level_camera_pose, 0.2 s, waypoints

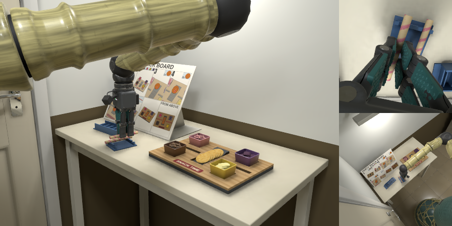R -155 357 1028, -1 100 0, -53 -1 85, 11. Base. Camera 417, 0 27 96, 100 0 0
R461589507499600500447499585011 B500500500

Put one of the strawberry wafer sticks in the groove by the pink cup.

R468580505499600500470500595010
